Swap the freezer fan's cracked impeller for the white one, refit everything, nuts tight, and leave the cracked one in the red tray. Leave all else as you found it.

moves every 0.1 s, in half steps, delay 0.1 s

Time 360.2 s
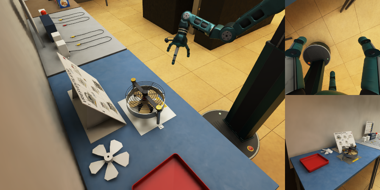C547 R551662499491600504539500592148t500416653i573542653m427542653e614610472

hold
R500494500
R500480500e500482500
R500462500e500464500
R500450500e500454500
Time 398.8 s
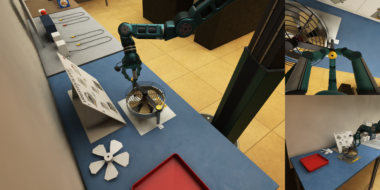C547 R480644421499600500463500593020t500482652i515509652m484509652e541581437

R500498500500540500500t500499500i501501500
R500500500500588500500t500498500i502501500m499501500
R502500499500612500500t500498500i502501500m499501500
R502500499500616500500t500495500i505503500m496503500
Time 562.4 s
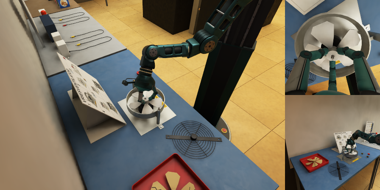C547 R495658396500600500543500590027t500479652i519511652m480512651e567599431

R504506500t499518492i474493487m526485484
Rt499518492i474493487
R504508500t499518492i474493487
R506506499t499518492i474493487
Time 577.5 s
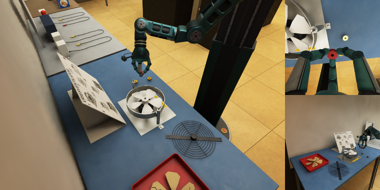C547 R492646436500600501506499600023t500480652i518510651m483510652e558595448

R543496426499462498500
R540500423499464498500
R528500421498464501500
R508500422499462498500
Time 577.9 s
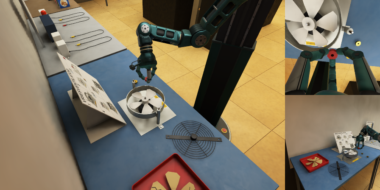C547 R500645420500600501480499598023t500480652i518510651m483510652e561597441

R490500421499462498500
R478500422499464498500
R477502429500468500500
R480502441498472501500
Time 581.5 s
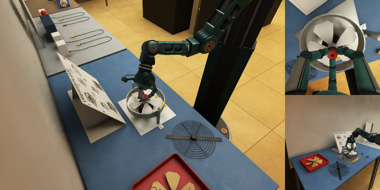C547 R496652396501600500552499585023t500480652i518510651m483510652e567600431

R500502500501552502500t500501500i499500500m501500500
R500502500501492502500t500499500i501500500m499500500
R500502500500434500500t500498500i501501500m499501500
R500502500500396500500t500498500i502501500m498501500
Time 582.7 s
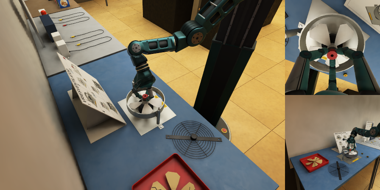C547 R496652396499600500442500581027t500477653i519511653m482511653e549586428

R502498499502566499500t500505498i493496497m507496497
R503498501500604500500t500508497i489494495m510494495
R503498501498616501500m511494494
R502498499498618501500t500509496i489494494m512493493
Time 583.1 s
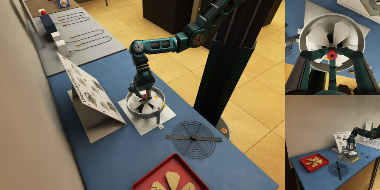C547 R496652397500600501472499596024t500478652i517510652m483510653e554591429

R502498499499618503500t500510496i488493494m512493493
R501498497501620502500t500510495m513493493
R501498497501618502500i488493494
R499496498499594503500t500505498i494496497m506496497
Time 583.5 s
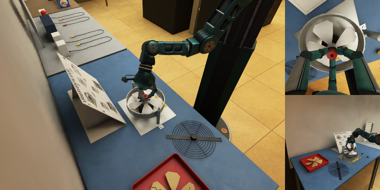C547 R496653397501600501552499585023t500479652i517510652m484510652e568600431

R499496498499550503500t500500501i499500500m500500501
R499498498501492502500t500499500i501500500m499501500
R499498498501434502500t500498500i501501500m499501500
R498500501500398500500t500498499i501501499m498501499
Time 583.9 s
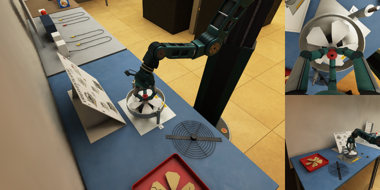C547 R496652396501600500580499560026t500477653i518511652m482510653e571601430

R498500501500384500500t500498499i502501499
R498500501500382500500t500496500i503502500m497502500
R497500499499382498500t500498500m496502500
R497498499499384498500t500504501i497498501m504498501
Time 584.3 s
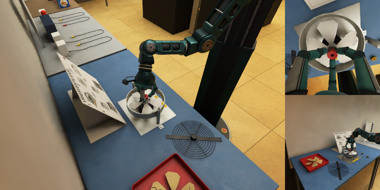C547 R496652396500600501515499599031t500474652i520512652m480511652e563597431

R500498500499384498500t500504500i497498500m504498500
R500498500499406498500t500504500i496498500
R500498500499450498500t500505500i496497500m501499499
R500500500500484500500i499500500
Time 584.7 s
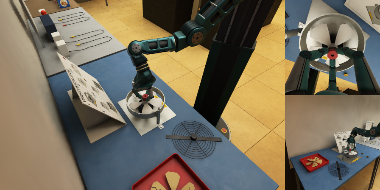C547 R496652396500600500442500581027t500477652i519511653m482511653e549586427

Rt500501500i498499499m502499499
Rt500504498i493496497m508495497
Rt500508496i487493494m513492494
Rt500510495i485491492m515492493
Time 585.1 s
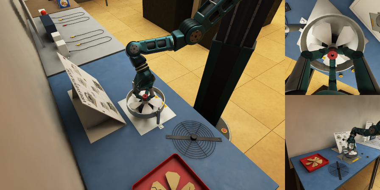C547 R496652396500600500436500577026t500479653i519511653m482510652e548585427

R500500500500526500500t500507497i490494495m510495496
R500500500500570500500
R502500499500604500500
R502500499500616500500t500508497i489494495m511494495
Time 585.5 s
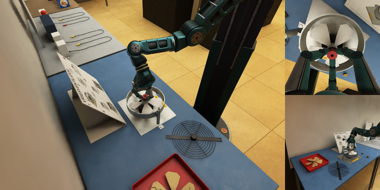C547 R496652396500600501454499589024t500479652i517510652m483510652e551588428

R502500499499618503500t500509496i488493494m513493494
R500500500499618503500t500510495i486492493m514492493
R500500500501616502500
R500500500501616502500m513493493
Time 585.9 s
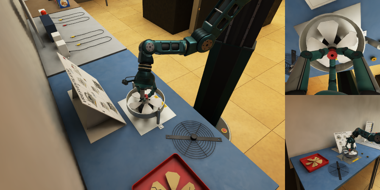C547 R496652396501600501534499594023t500479652i517510652m483510652e565598431

R499498498499592503500t500505498i493496497m507496497
R499498498499550503500t500500501i501500500m500500501
R500500500500492500500t500499500m499500500
R500500500500434500500t500498500i501501500m499501500
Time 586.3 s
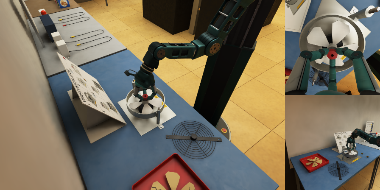C547 R496652396500600500583500556025t500479652i518510653m483510653e572601429

R500502500500396500500t500498499i501501499m498501499
R500500500500384500500t500498500i502501500
R500500500499382498500t500496500i504502500m495503500
R500498500499382498500t500497500
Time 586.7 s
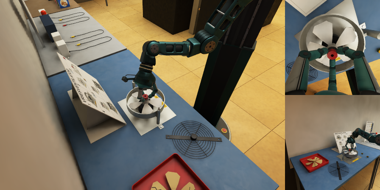C547 R496652396500600501536499593029t500476652i520511652m481511652e566599431

R499498498499382498500t500505500i496498500m504498500
R499498498499382498500t500505500i496498500m505497500
R500498500499406498500
R502500499499450498500t500505500i496497500m505497500
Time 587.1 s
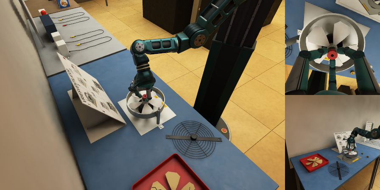C547 R496652396499600501455499589028t500478652i519511653m481511653e552589428

R502500499499508498500t500502500i497498499m503498499
R501500502500566500500t500506497i492495496m508495496
R501500502500604500500t500509495i488493493m513492492
R503500501500618500500t500511495i486492493m514492492
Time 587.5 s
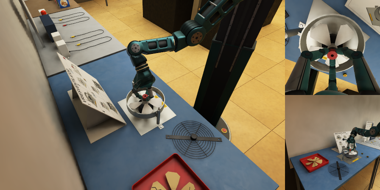C547 R496652396500600500453500588025t500479653i518510653m482510653e551588428

R502500499500620500500
R502498499500618500500i487493493
R502498499501618502500
R502498499501618502500
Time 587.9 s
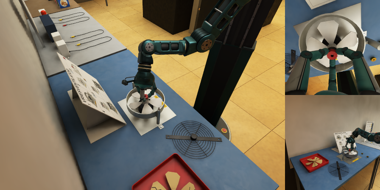C547 R496653396501600501534499594023t500479652i517510652m483510652e564598431

R502498499499594503500t500505498i494496497m507496497
R499498498499550503500t500501500i500500501m501500500
R500498500501492502500t500499500i501500500m499500500
R500498500501434502500t500498500i501501500m499501500
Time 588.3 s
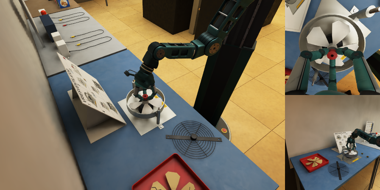C547 R496653396501600500582500557025t500479652i518510652m483510653e571601430

R500500500500398500500t500498499i501501499m498501499
R500500500500384500500t500498499i502501499m498501499
R498500501500382500500t500496500i504502500m495503500
R497498499500382500500t500497500
